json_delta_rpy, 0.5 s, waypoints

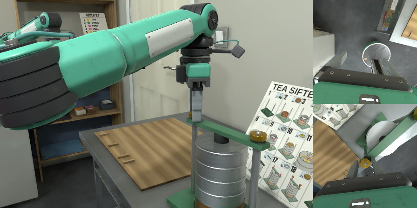R 545 -537 233, 1 0 -100, -52 -85 0, 40. L 390 308 274, 0 0 -100, 0 -100 0, 110. Base. Camera 164 -1005 419, 49 83 -26, 86 -51 -2

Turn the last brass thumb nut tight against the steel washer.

{"right": {"position": {"x": -0.7, "y": -0.3, "z": 0.6}, "rotation": {"roll": -0.4, "pitch": 0.2, "yaw": 64.6}}, "left": {"position": {"x": -0.2, "y": 0.8, "z": 0.0}, "rotation": {"roll": 0.0, "pitch": -0.3, "yaw": 0.0}}, "base": {"forward": 0.1, "left": 0.0, "turn_left": 0.1}}
